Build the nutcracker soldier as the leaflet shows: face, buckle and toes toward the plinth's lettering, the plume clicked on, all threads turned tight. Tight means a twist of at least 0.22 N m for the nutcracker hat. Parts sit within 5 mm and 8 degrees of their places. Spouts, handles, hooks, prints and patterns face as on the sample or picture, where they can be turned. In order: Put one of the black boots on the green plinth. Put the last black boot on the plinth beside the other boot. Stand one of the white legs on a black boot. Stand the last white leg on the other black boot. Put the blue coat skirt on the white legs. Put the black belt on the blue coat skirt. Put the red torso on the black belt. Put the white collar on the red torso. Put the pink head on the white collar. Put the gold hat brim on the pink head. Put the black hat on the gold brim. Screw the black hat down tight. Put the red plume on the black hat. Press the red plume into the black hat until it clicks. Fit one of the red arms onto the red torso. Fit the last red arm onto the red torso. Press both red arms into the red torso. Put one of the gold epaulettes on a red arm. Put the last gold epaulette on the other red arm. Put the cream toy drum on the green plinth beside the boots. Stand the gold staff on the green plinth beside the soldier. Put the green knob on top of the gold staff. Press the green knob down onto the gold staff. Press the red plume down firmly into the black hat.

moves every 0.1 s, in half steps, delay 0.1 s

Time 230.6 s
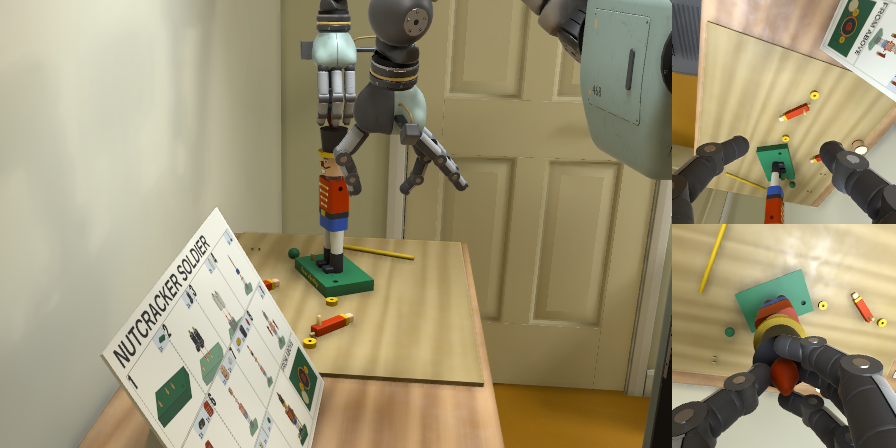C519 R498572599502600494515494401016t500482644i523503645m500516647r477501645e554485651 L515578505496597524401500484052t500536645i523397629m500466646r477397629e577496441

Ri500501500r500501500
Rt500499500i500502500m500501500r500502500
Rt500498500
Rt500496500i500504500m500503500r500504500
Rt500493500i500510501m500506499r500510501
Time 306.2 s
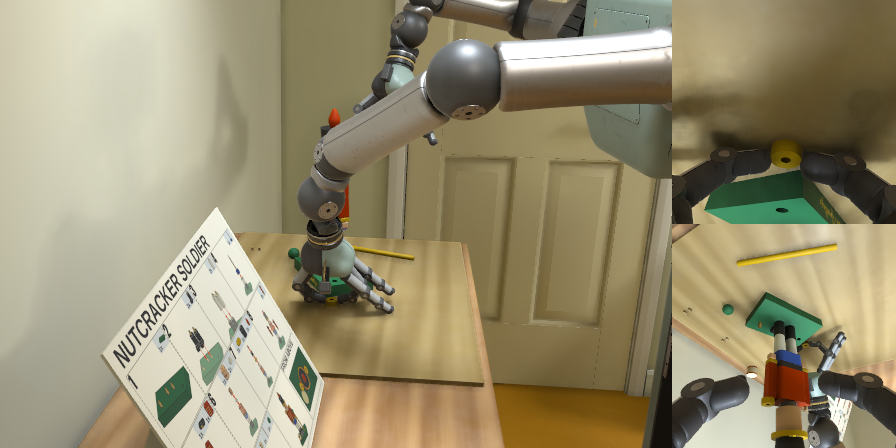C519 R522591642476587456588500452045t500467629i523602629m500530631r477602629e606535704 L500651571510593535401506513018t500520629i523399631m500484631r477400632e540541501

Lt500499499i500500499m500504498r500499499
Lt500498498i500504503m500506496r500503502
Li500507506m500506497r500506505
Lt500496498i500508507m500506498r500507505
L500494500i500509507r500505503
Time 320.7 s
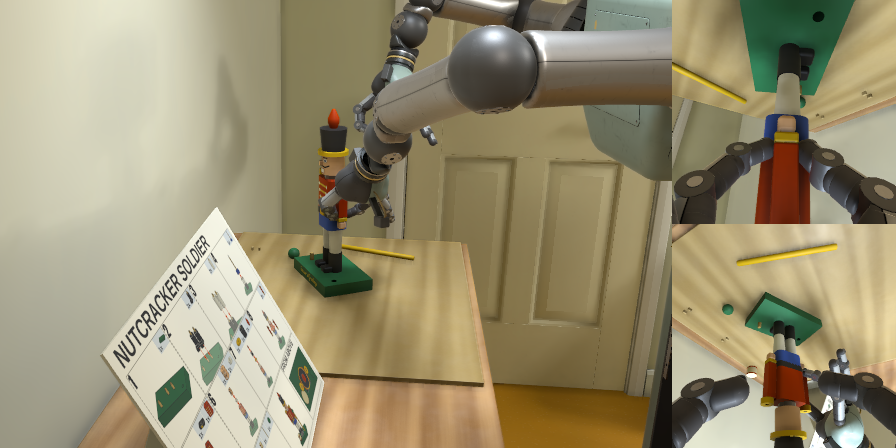C519 R522591642476587456588500452045t500467629i523602629m500530631r477602629e606536704 L504615590473573563408501460013t500518645i523413641m500487646r477410639e543534477

Rt500496504m500504504 Li500506503r500507504
Rt500485513m500517513 Li500504502r500504502
Rt500471517m500533516 Li500504502r500501500
Rt500465513m500536511 Li500503501r500501500
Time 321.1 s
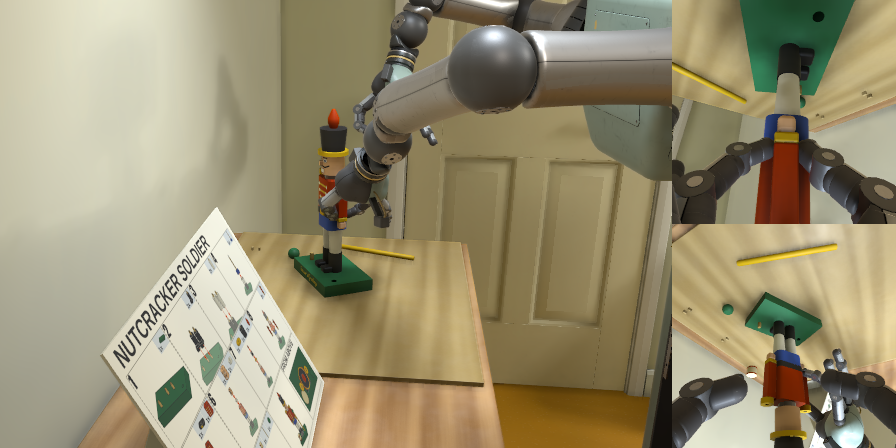C519 R522591642476587456588500452054t500464633i523602629m500535636r477602629e606536704 L504615590473573563408501460013t500518645i523419644m500487646r477418644e543534477

Rt500469505m500523505 Lr500502501
Rt500481499m500514500 Lr500504502
hold
hold
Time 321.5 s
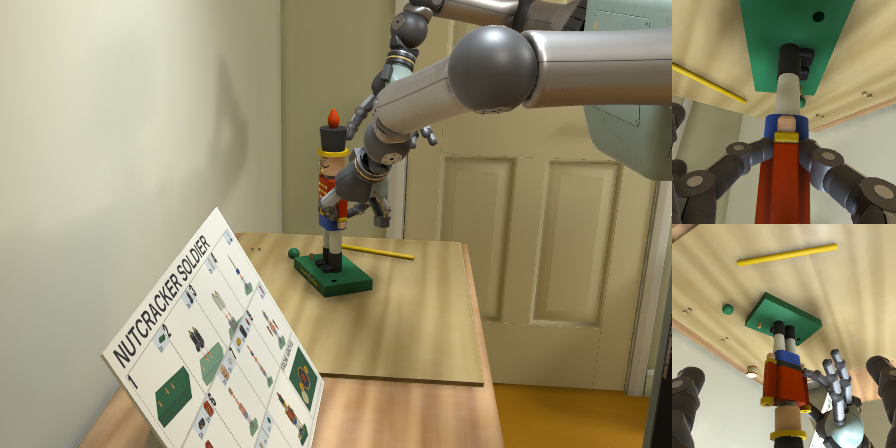C519 R522591642476587456588500452126t500427646i523602629m500571647r477602629e606536704 L504615590473573563408501460013t500518645i523422645m500487646r477419644e543534477

Rt500501500m500499500 Lt500492497m500512495
Rt500504500m500495500 Lr500501500
Rt500508500m500491500
Rt500510500m500490500 Lr500501500
Rt500510499m500490499
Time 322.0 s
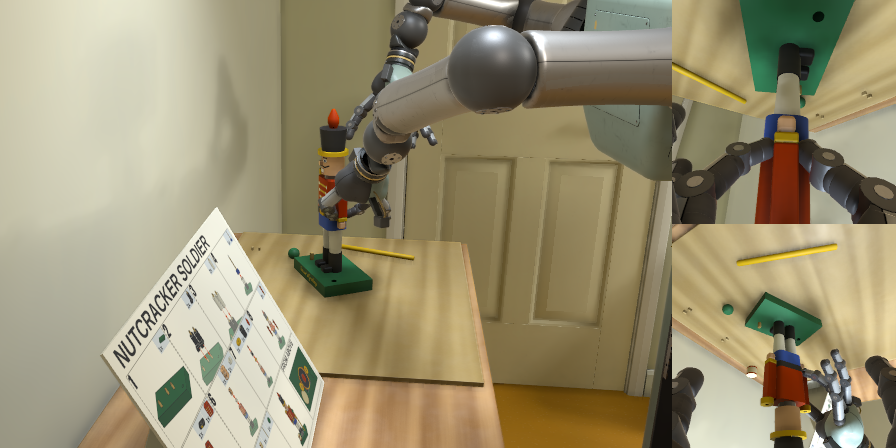C519 R522591642476587456588500452119t500431645i523602629m500567647r477602629e606536704 L504615590473573563408501460013t500518645i523422645m500487646r477422645e543534477

Rt500509499m500490499
Rt500507499m500490499
Rt500506500m500489500
Rt500506500m500489500
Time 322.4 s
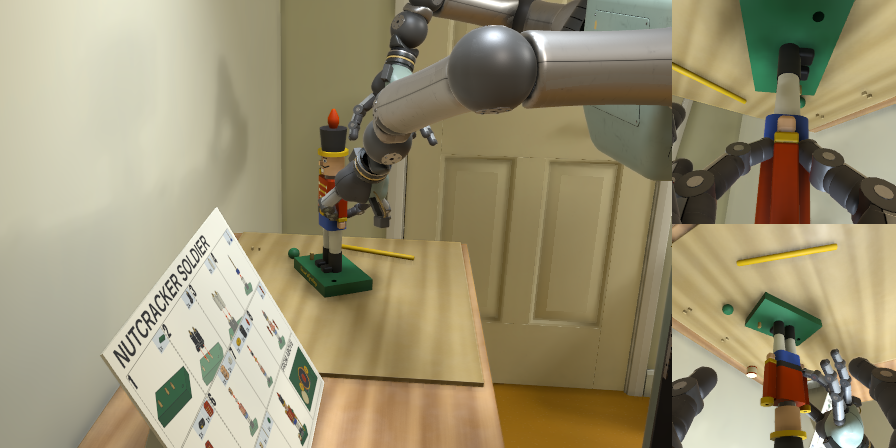C519 R522591642476587456588500452096t500441645i523602629m500555646r477602629e606536704 L504615590473573563408501460013t500518645i523422645m500487646r477422645e543534477

Rt500507500m500488500
Rt500508500m500488500
Rt500509500m500488500
Rt500509500m500489500
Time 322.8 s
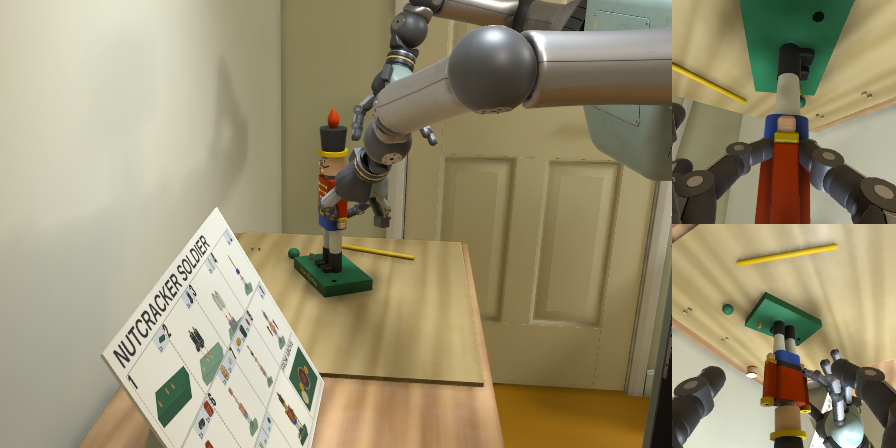C519 R522591642476587456588500452076t500447645i523602629m500541646r477602629e606536704 L504615590473573563408501460013t500518645i523422645m500487646r477422645e543534477

Rt500509500m500495500
Rt500509500m500496500
Rt500509500 L503498499
Rt500509500m500498500
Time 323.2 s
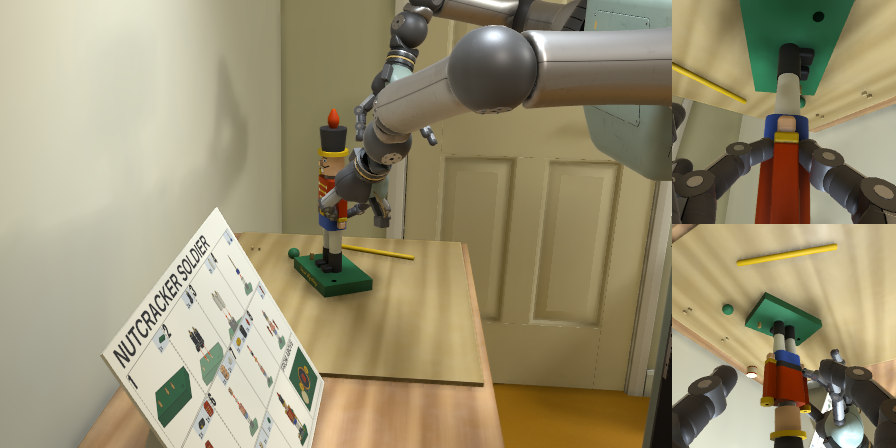C519 R522591642476587456588500452060t500457645i523602629m500534646r477602629e606536704 L504615590473573563408501460013t500518645i523422645m500487646r477422645e543534477

Rt500502500m500496500
Rt500510498i500497503m500482496r500497503
Rt500502500i500501500m500499500r500501500
Rm500502500 Lt500494498m500509497
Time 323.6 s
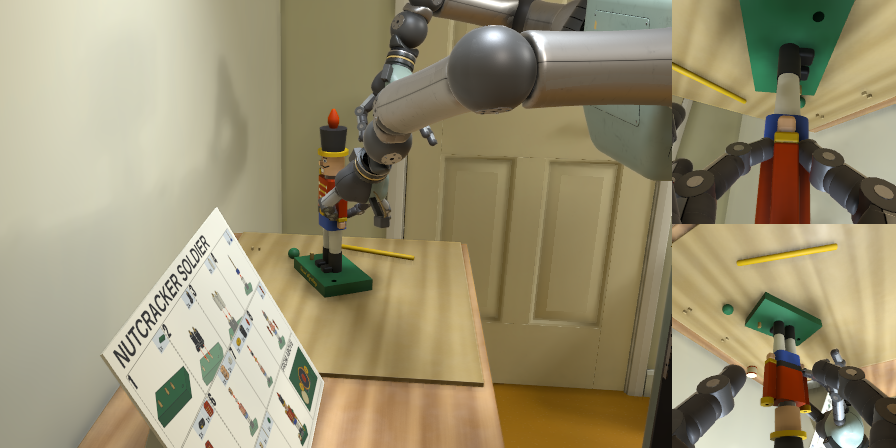C519 R522591642476587456588500452043t500464645i523602630m500525645r477602630e606536704 L504615590473573563409501460013t500518645i523422645m500487646r477422645e543534477

Rt500501501i500501499m500509502r500501499 Lt500498499m500504499
Lt500501500m500499500
Rt500502500i500501499r500501499
Rr500503497 Lt500501500m500499500
Ri500503497r500503497 Lt500501500m500499500
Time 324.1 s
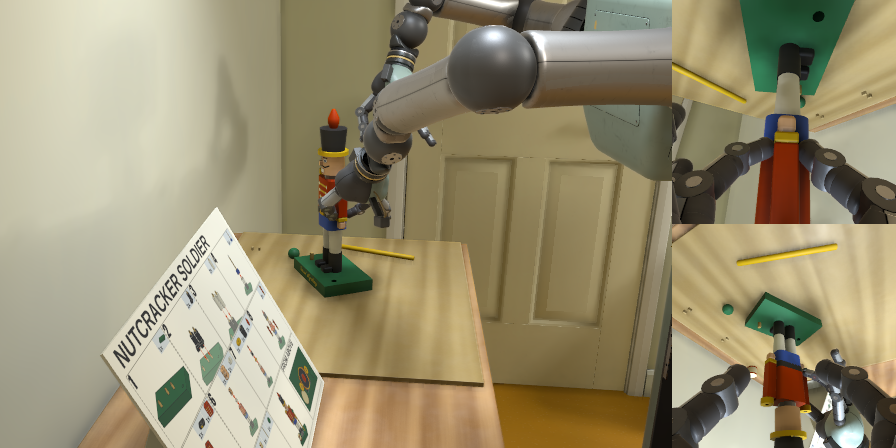C519 R522591642476587456588500452048t500466645i523601631m500532647r477601631e606536704 L504615590473573563409501460017t500519645i523422645m500485646r477422645e543534477

L503498499t500503500m500497500
Lt500505500m500496500
Lt500503500
Li500488494m500496500r500488494
Rt500499500m500502500 Li500483491r500483491
